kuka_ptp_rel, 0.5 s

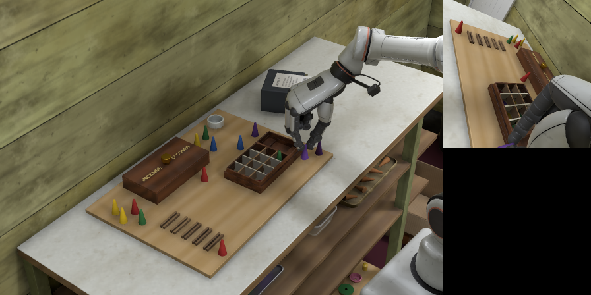R joints 20 -9 121 23 74 -112, 487 1 84, 3 4 -100, 61 79 5, 0, tips 22 54 176, 23 78 178, 9 62 97, -14 57 86, -30 58 77. Torso joints 304. Camera -393 1241 1182, 55 -59 -59, -74 -68 -2

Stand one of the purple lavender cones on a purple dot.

PTP_REL {A1 -7.54, A2 9.33, A3 -13.49, A4 -1.08, A5 -2.71, A6 10.43}
SET_middle({middle_x 0.1, middle_y 1.1, middle_z -5.0})
SET_ring({ring_x -0.4, ring_y 2.0, ring_z -4.2})
SET_little({little_x -0.5, little_y 0.7, little_z -4.0})
